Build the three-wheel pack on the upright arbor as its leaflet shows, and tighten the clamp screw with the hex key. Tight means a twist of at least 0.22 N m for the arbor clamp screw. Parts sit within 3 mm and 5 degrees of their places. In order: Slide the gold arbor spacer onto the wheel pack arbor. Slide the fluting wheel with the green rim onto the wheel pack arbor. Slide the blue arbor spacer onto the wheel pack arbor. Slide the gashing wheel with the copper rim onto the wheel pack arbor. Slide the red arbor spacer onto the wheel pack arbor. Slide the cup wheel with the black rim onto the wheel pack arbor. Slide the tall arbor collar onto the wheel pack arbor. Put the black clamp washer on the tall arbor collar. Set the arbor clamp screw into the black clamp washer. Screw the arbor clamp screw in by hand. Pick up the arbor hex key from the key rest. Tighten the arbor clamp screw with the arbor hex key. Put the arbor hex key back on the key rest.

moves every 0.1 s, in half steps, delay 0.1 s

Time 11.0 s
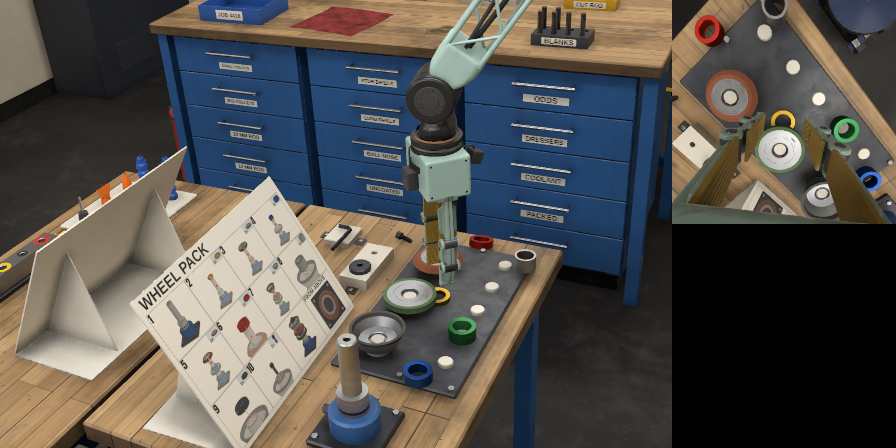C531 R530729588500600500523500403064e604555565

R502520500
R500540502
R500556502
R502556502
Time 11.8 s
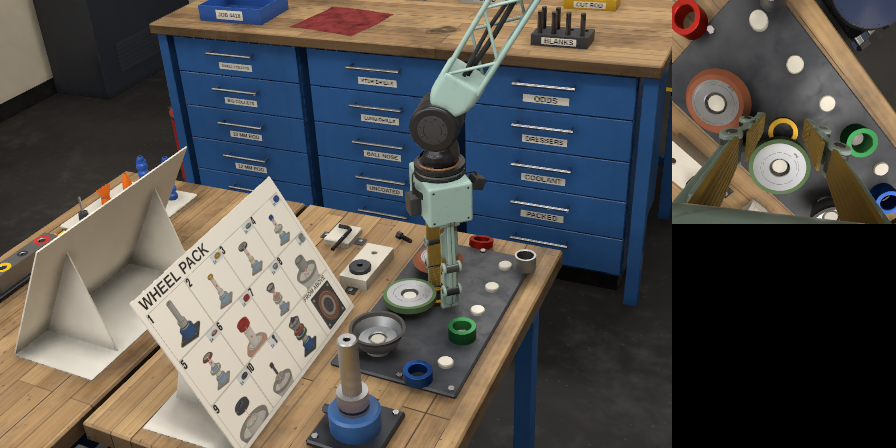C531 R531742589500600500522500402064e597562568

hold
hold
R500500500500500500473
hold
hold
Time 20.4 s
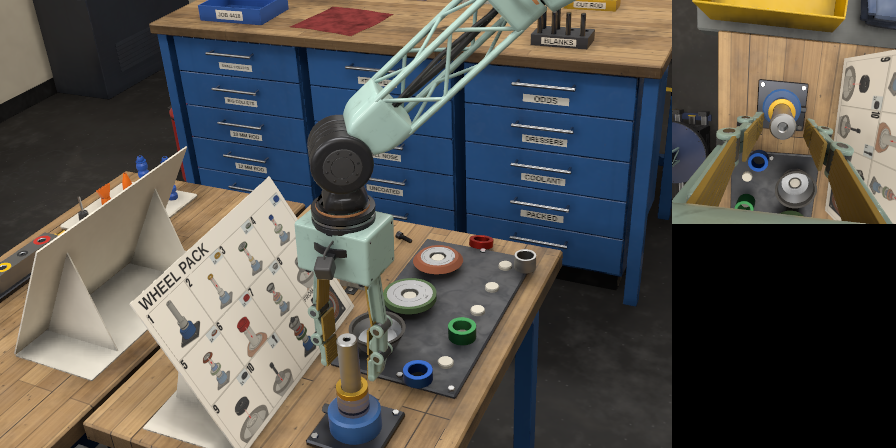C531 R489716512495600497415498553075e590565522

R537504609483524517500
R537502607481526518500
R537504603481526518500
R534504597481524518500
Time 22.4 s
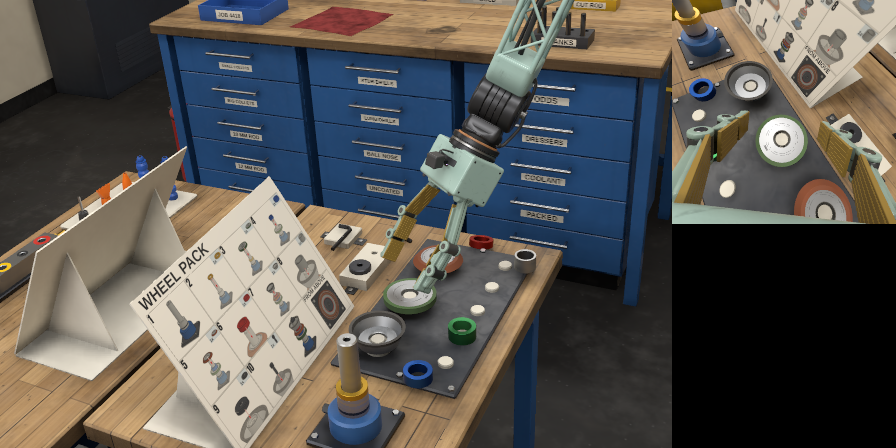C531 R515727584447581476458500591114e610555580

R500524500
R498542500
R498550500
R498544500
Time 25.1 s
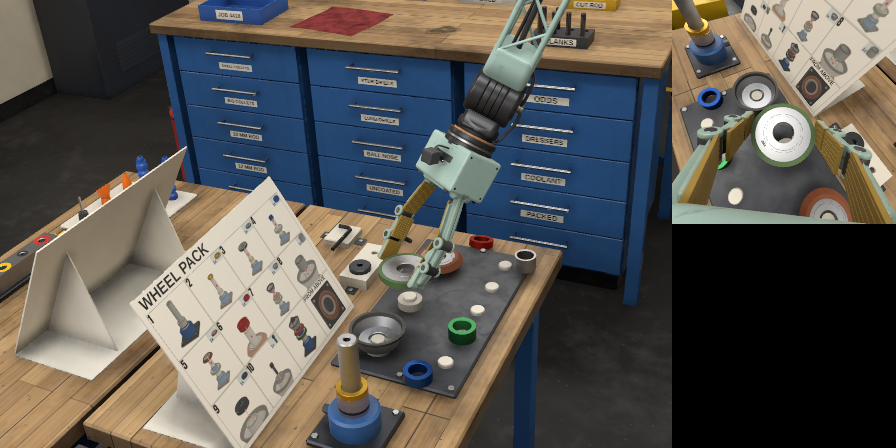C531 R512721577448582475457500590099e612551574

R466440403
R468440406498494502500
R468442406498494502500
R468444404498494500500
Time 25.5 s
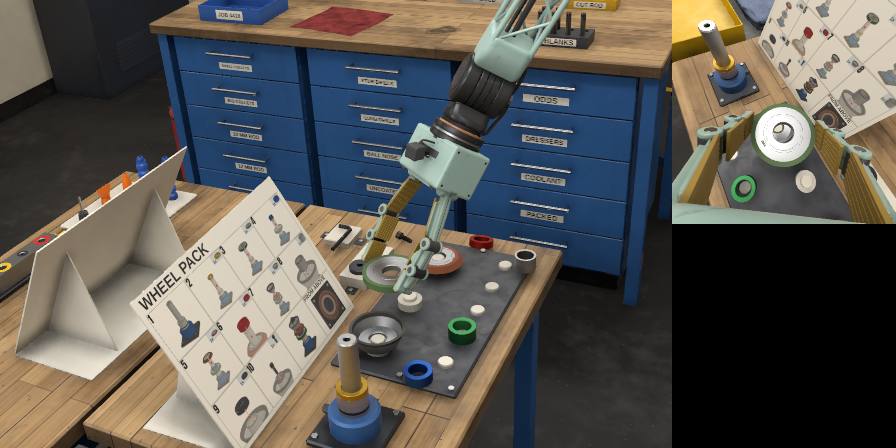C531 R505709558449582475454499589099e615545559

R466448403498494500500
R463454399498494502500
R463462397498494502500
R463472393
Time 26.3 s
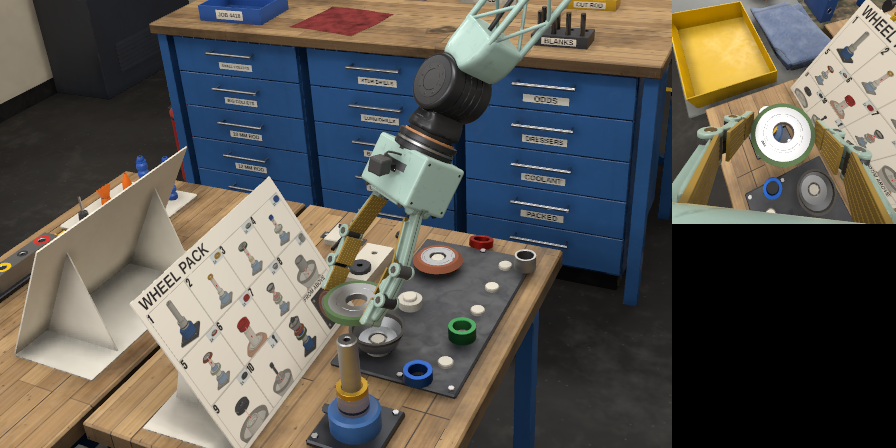C531 R490695516451583472449499586099e615542536

R485498459498498502500
R495498482
hold
hold
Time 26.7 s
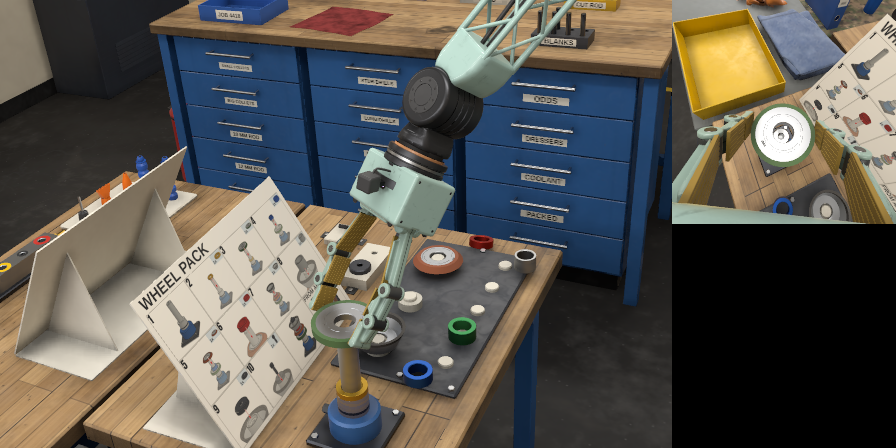C531 R487695506451582471448500585099e613544531

R500498502
R500500500
R500508500
R500518500
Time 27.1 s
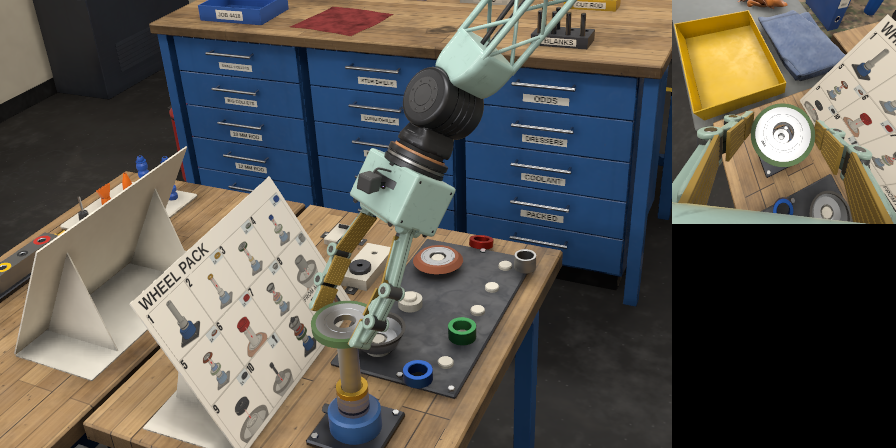C531 R487695506451582470448500585099e613544531

R500524500
R500524500
R500520500
R500522500
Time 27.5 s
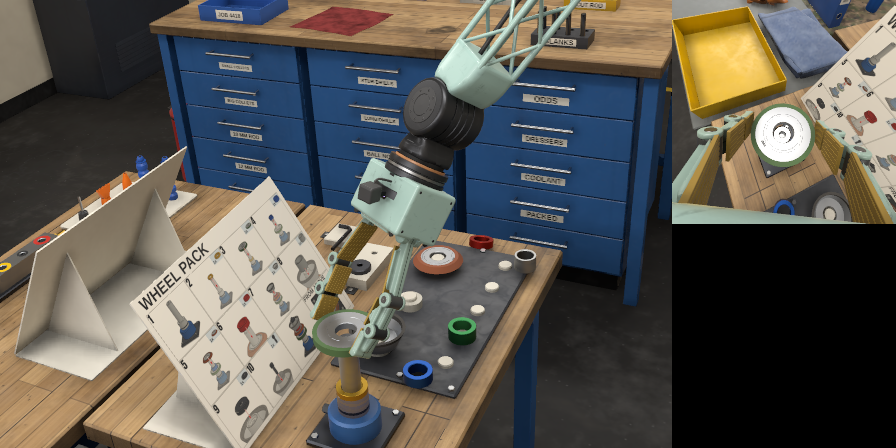C531 R487699506451582470448500585099e610546531

R502534500
R500552502
R500560502
R500560500
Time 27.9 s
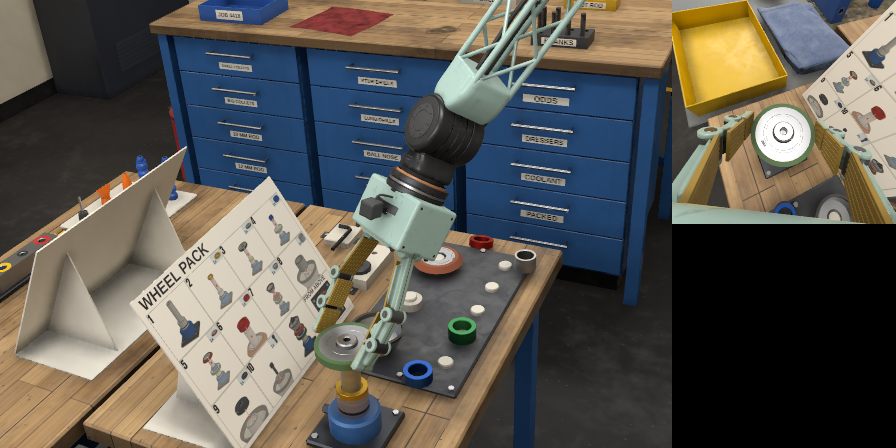C531 R487707506451582470448500585099e606549531

R500560500
R500558500
R500542502
R500526502500500500515
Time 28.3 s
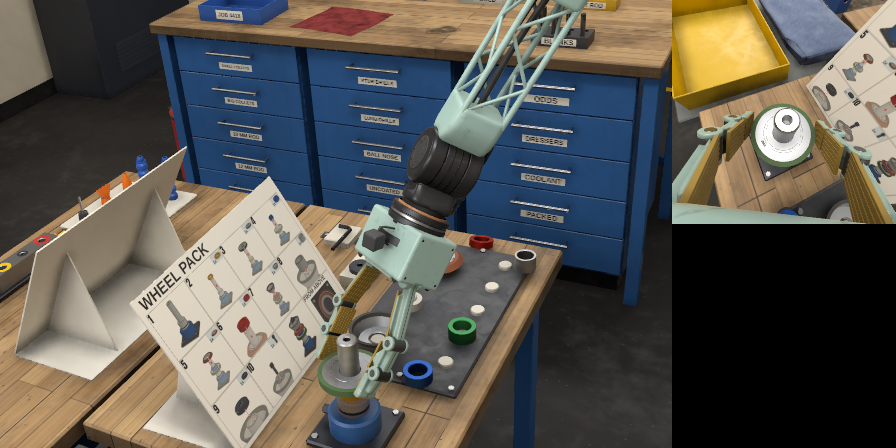C531 R487719506451582470448500585099e598556531

R500510502
hold
R500500500
hold
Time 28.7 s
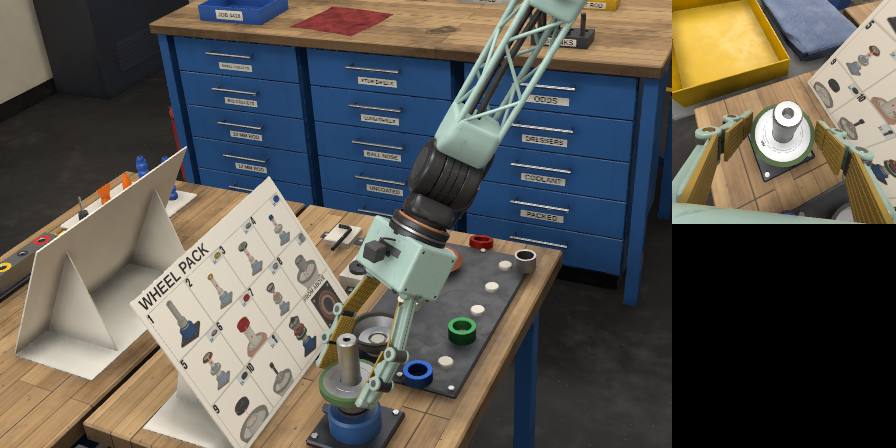C531 R486723506451582470448500585108e596558531

hold
hold
hold
R504490504
R511480507
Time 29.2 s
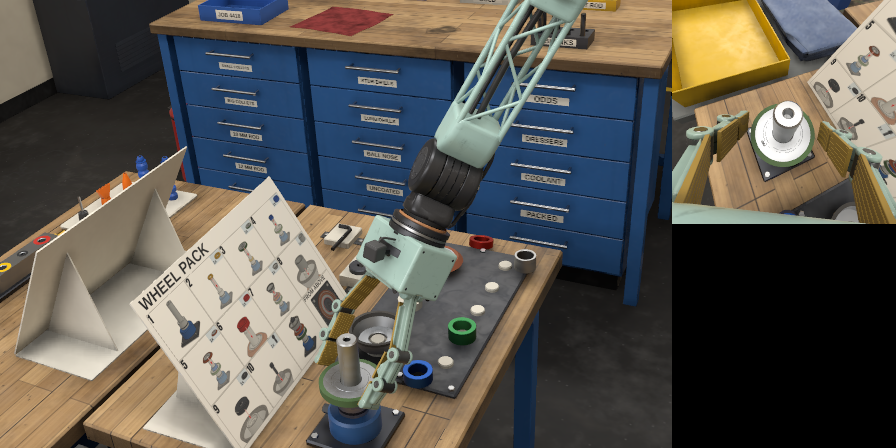C531 R487723506451582470448500585114e596558531

R526466520500502500500
R541466535500504500460
R559482553500506500460
R570508566500508498460
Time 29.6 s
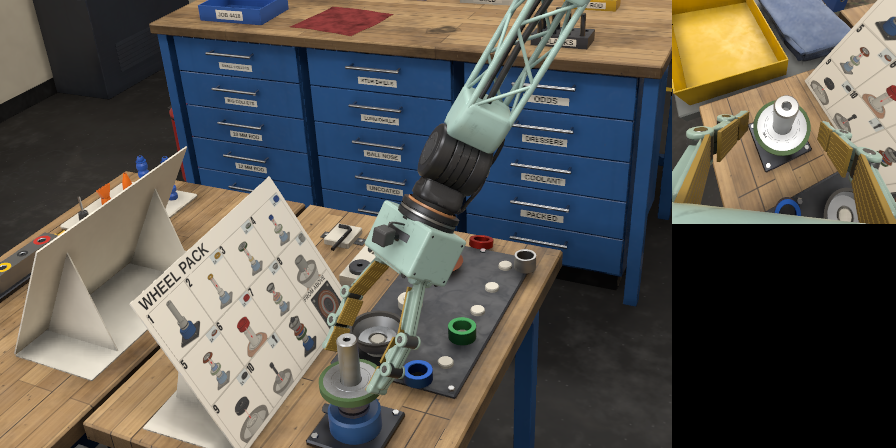C531 R491717510450582471449500586114e602552533

R572530570500510498460
R570538568500510498465
R561542561502508498500
R552542550502506498500
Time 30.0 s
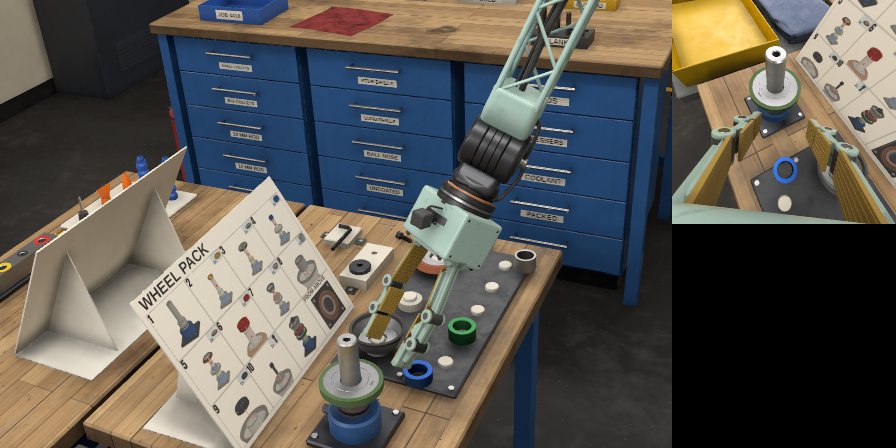C531 R506721523448581474455500589070e607549541

R537534535502504496500
R522524520
R511512509
hold
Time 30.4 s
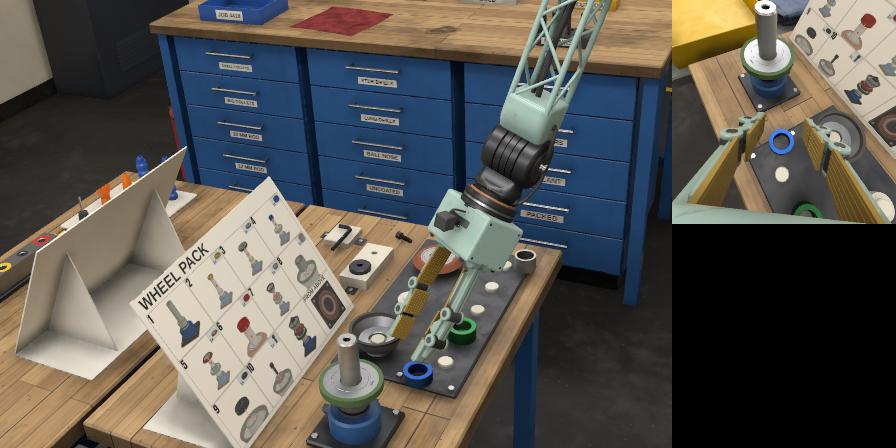C531 R514727531448582475458500591064e605550546

hold
hold
R498514500
R500526500
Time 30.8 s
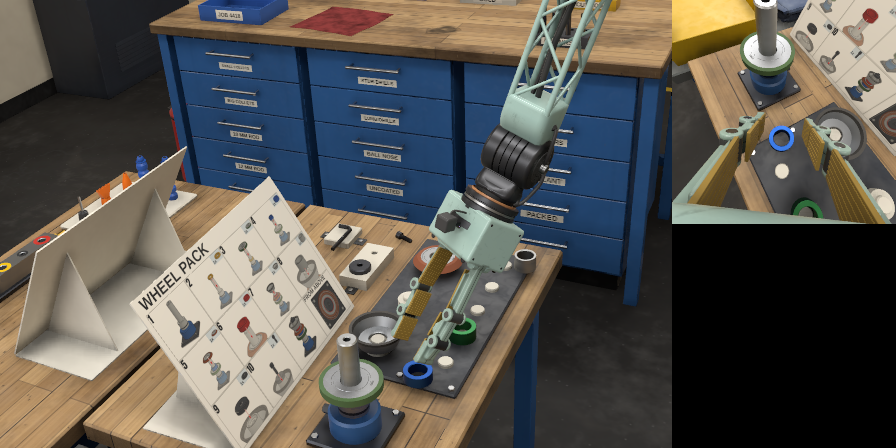C531 R514728532448582476457500591064e605550546

R498546500
R500554500
R498548500500502502500
R500532500
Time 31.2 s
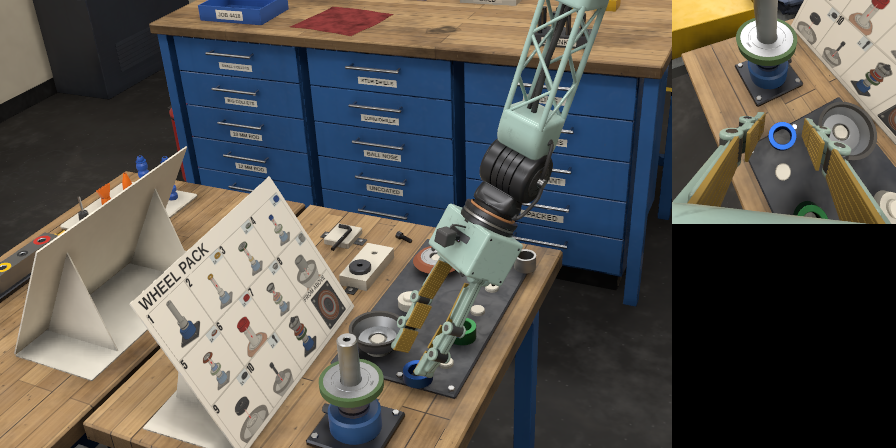C531 R514736532449582476457500590064e599556546

R502520500
R500516500
R498510500
hold
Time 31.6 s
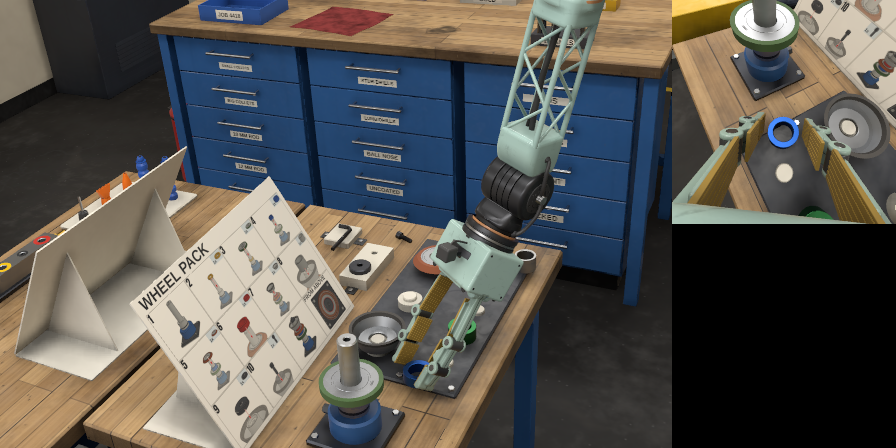C531 R514741532448582476458500591064e595560547

hold
R502500500500500500473
hold
R500500500
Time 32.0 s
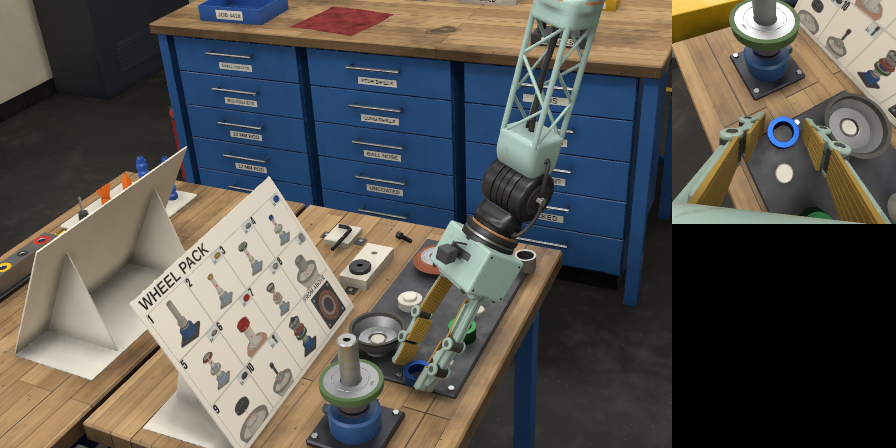C531 R514742532448582476458500591064e594561547

hold
hold
hold
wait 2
R500488500
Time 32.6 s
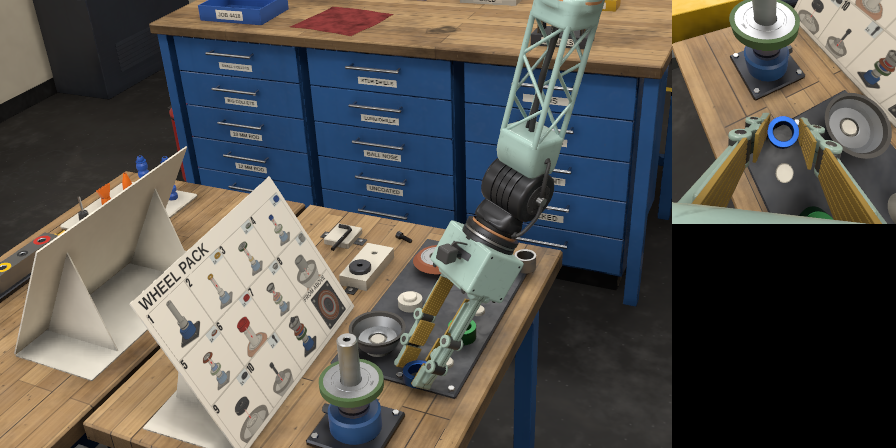C531 R514742532448582476458500591047e594561547

R500472500
R500444498500498498500
R496422496
R489406489500496498500
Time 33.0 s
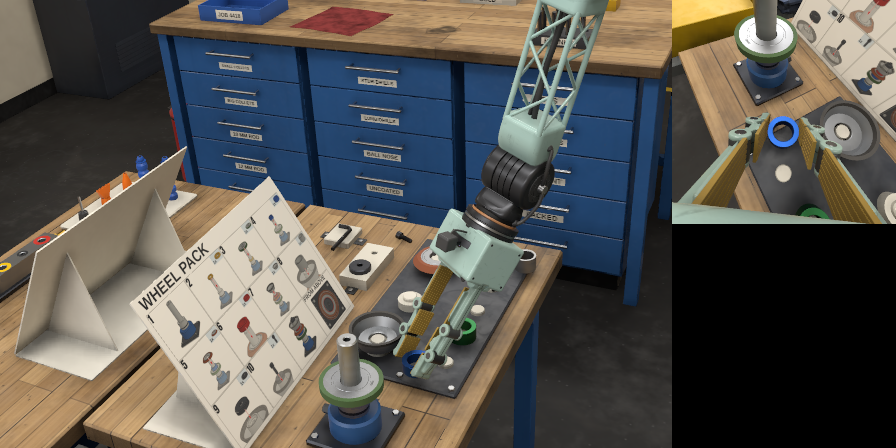C531 R514734531448582476458500591047e599556546

R480398482500494500500
R474400476500494500500
R472404472500494500500
R465412467498492500500
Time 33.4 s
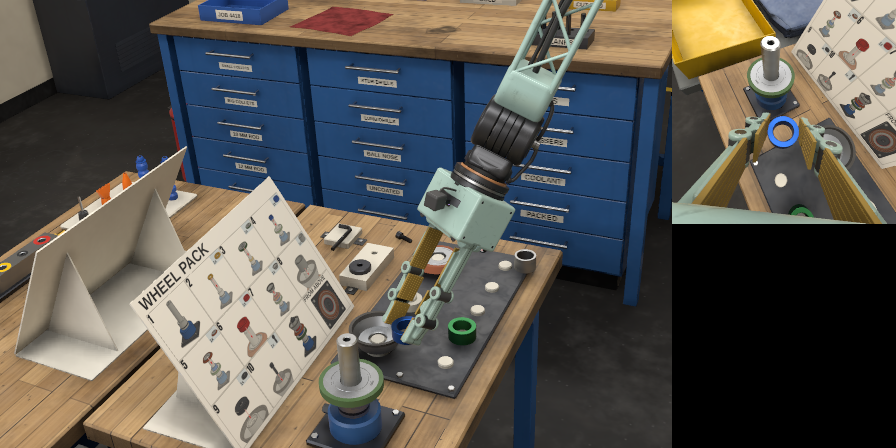C531 R510714528449582475455500589047e612544543

R459414461498492500500
R448426452498494500500
R439436441498494502500
R432460435
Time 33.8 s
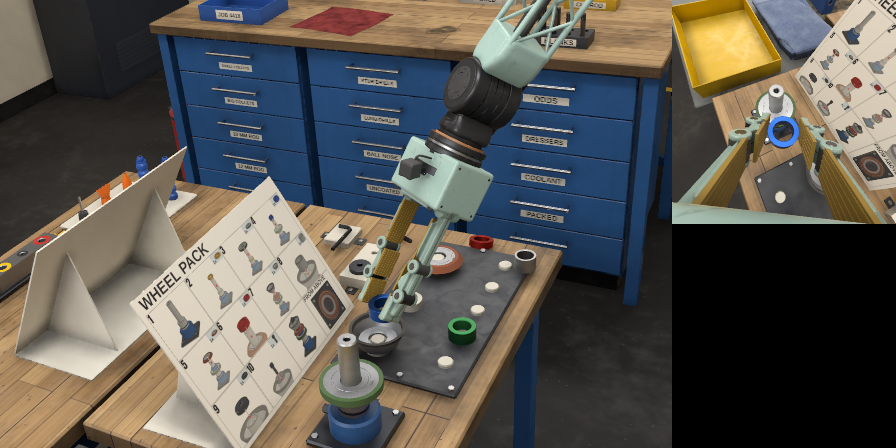C531 R501697519451583472450500587047e620539538

R434480435498496502500
R447492448498496504500
R463498465
R483498483
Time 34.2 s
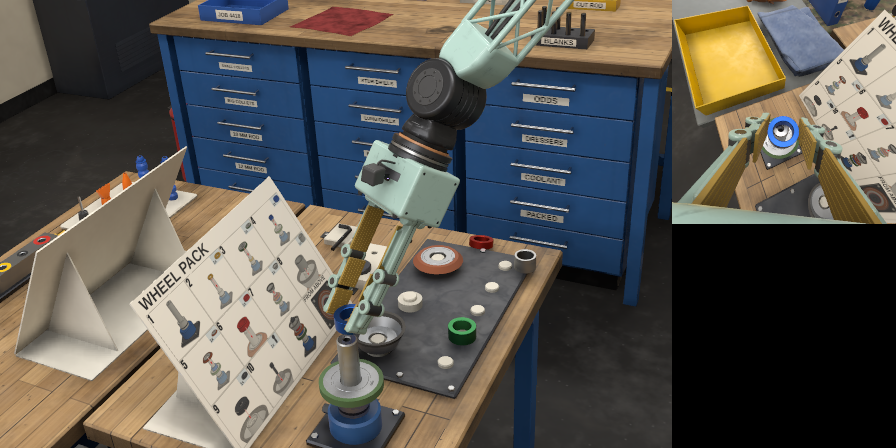C531 R489693508453583471448500585047e615542532

R494500495
hold
hold
R502512500
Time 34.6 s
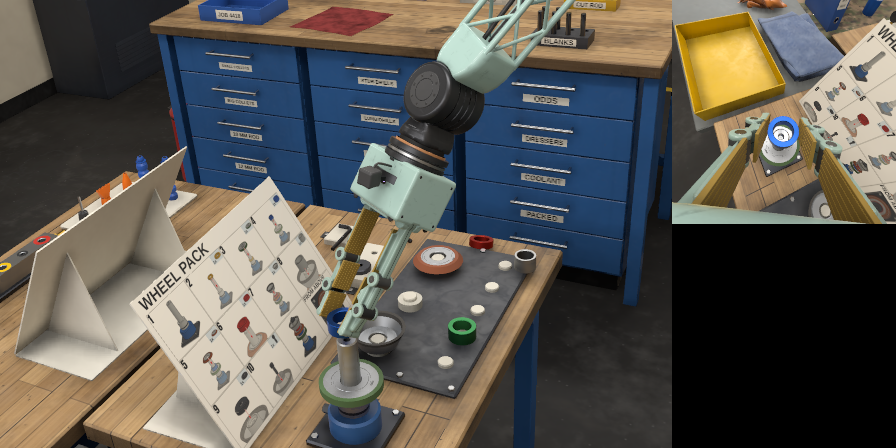C531 R487693506451582470448500585047e614543531

R504520500
R502526500
R502524500
R500526500
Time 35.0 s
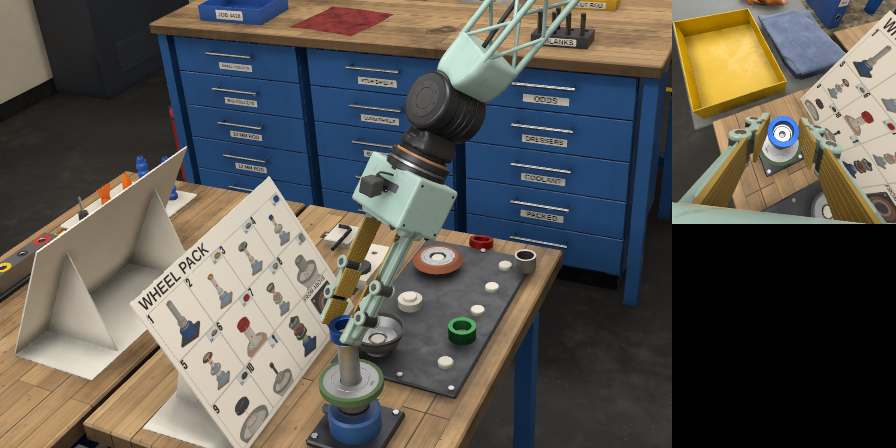C531 R487697506451582470448500585047e612544531

R500532500
R502546502
R500560500
R500568500
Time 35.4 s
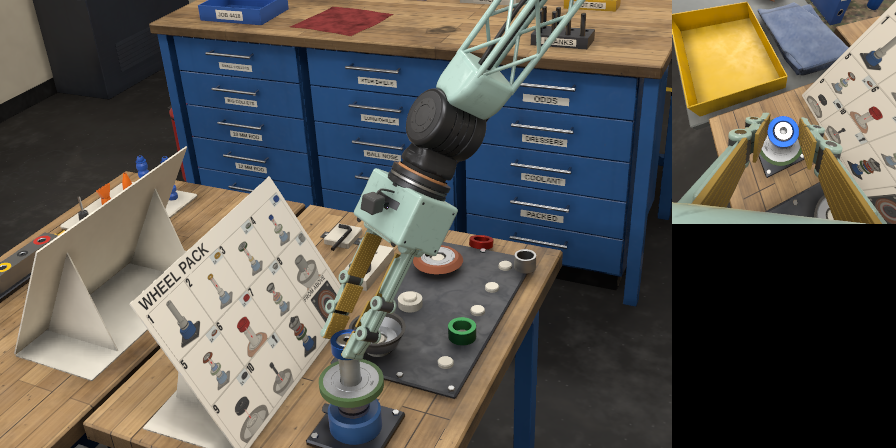C531 R487705506451582470448500585047e608547531

R500564500
R502546502
R500530500500500500516
R502512500
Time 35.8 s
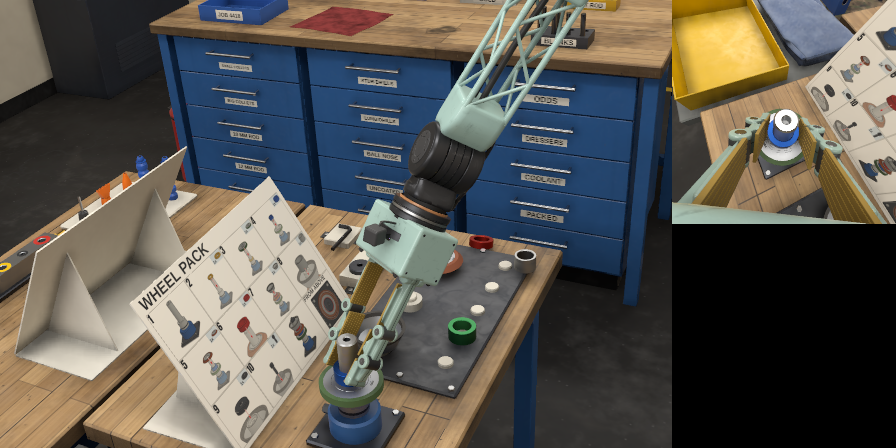C531 R487717506451582470448500585047e601554531

hold
hold
R500500500
hold
hold
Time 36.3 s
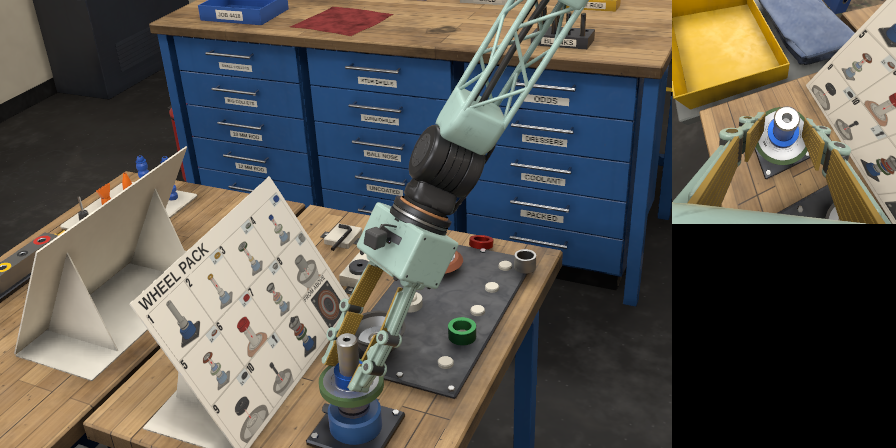C531 R487718506451582470448500585064e600554531

hold
R508492505
R521482514
R539466531500502500500
R552460548500506500540
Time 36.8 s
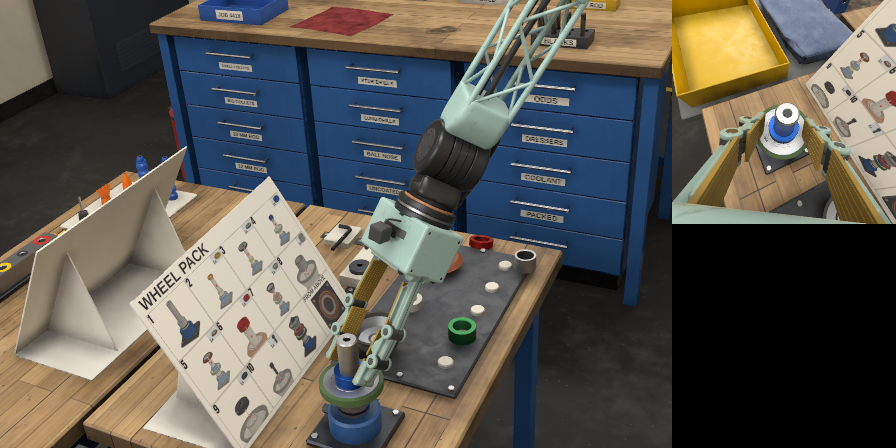C531 R490715508451582470448500585064e602553532

R558468571500510500540
R556486590500512498540
R545508605500514498540
R537518609500516498540
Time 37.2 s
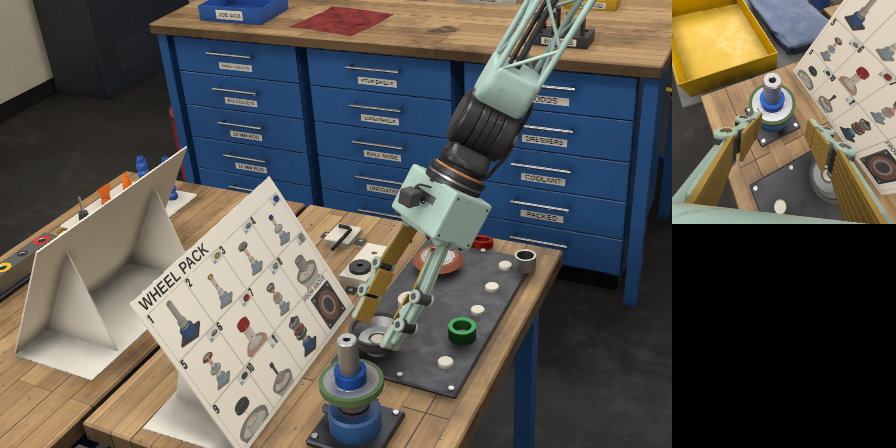C531 R501710523448581474454500589081e612545539

R535524609500516498500
R535524609502518498500
R535524609502518498500
R537524609502520498500
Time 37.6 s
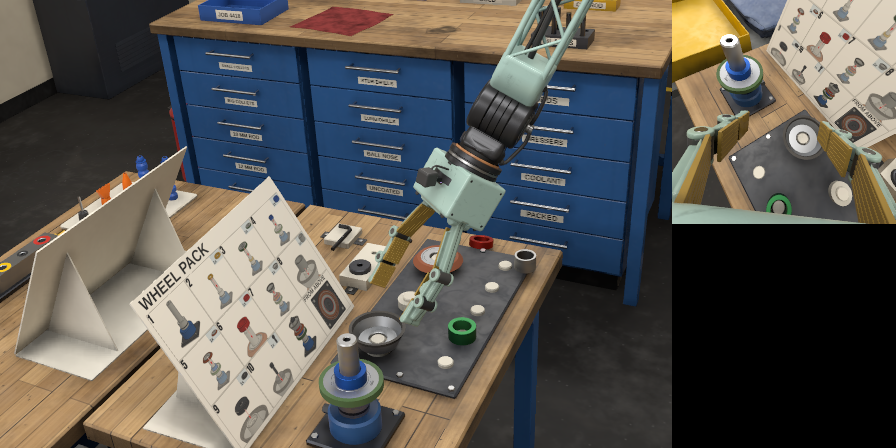C531 R509714546445581479465501594114e614544550

R533522612502520498500
R535522609504520498500
R533522612504520498500
R533522612504520498500
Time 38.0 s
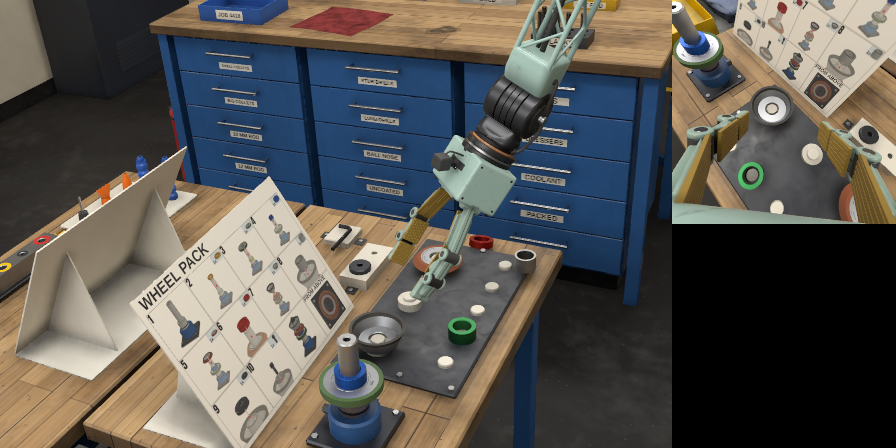C531 R516719569444581486478501597114e616545561

R533520612502520498500
R533520610502520498500
R533522612504518500500
R533520610504516500500
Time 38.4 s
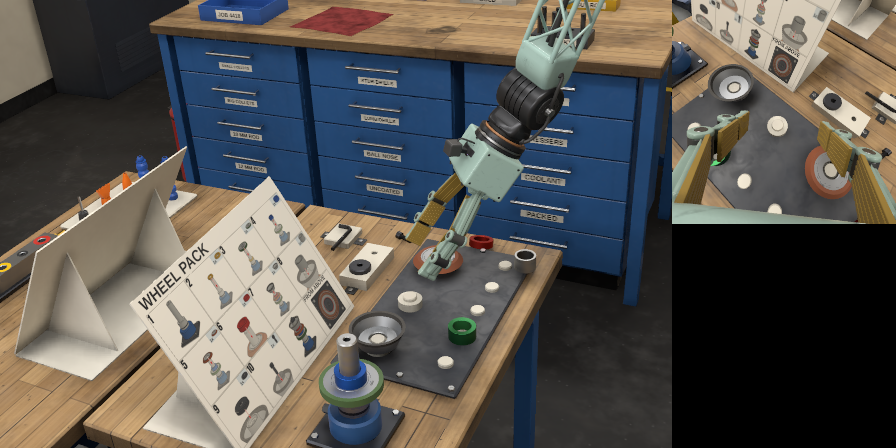C531 R523722588443582492489502599114e617547574

R531518604504514500500
R526516592502512498500
R518512567502508498500
R512508543
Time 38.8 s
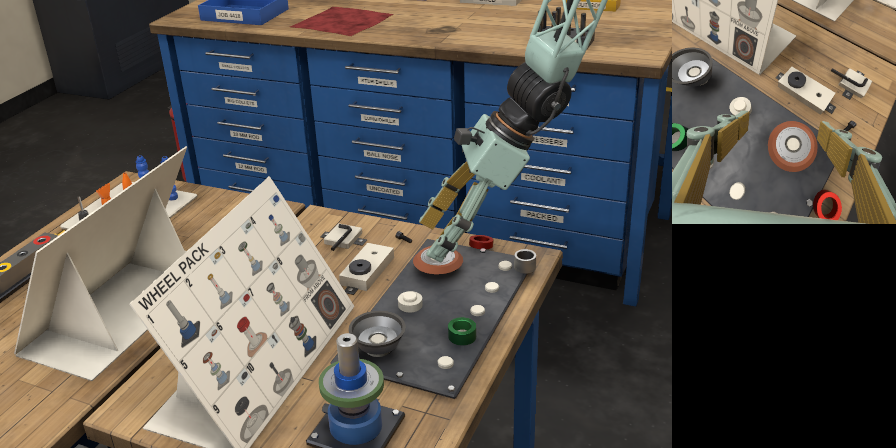C531 R530727611443582498499501600114e620550586

R505502518
R501500508
R498500502502502500500
hold
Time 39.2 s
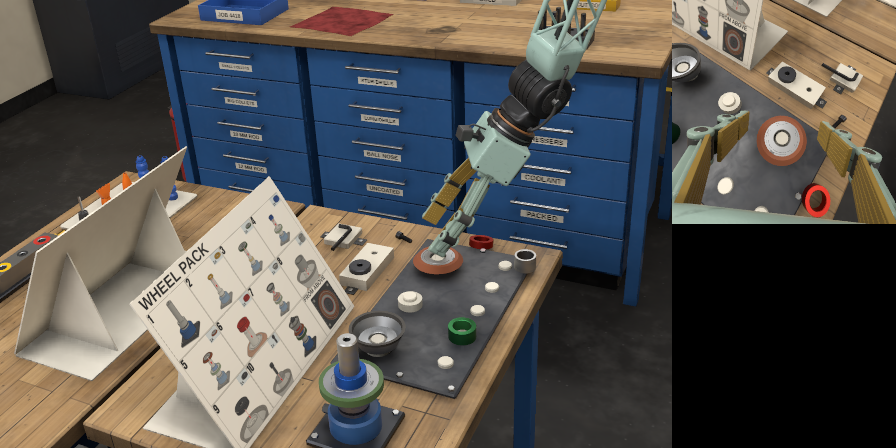C531 R531727615443582499500501600114e621551589

hold
R500510500
R500524500
R498542500502500500500
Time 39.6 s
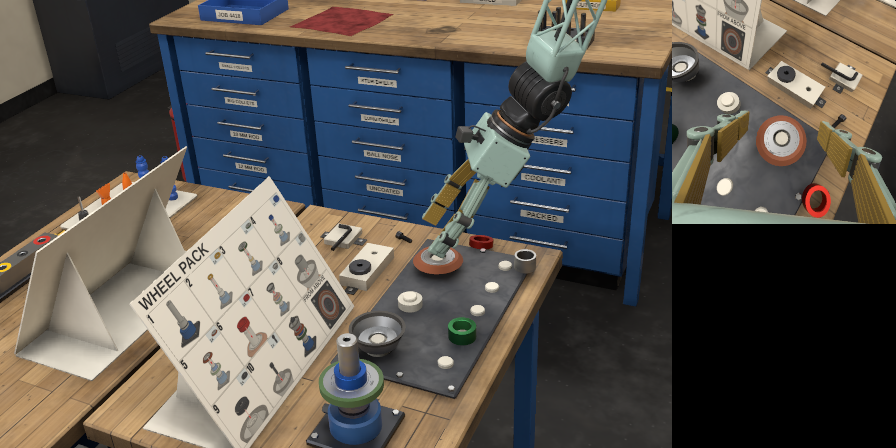C531 R531729615443582500500500600114e620551589

R498550500
R500546500
R500532502
R502518500
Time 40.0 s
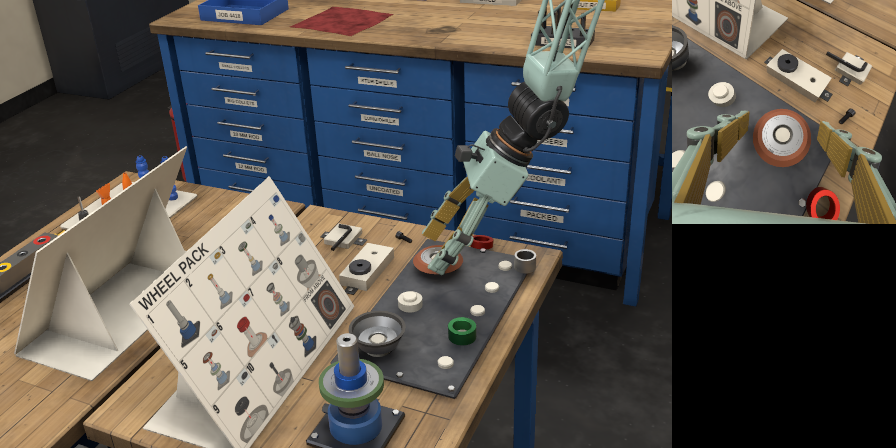C531 R531738615443582500500500600114e614558593

R500516500
R500510500
hold
hold
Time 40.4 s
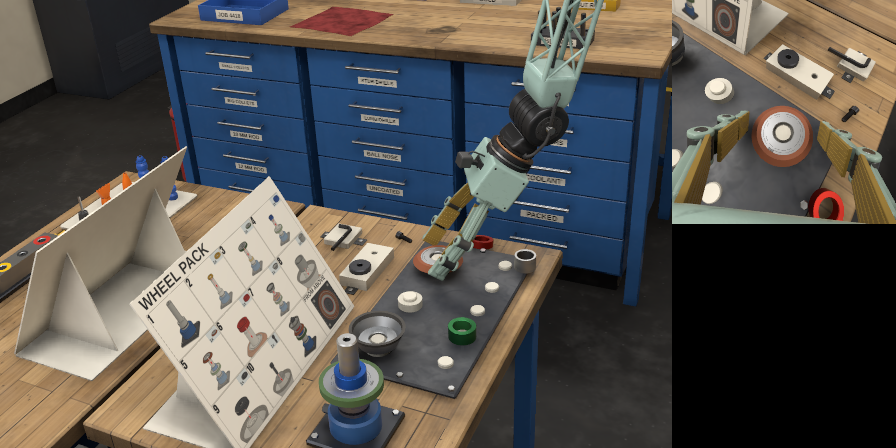C531 R531741615443582500500500600114e612560594

R500500500500500500473
hold
hold
hold
hold
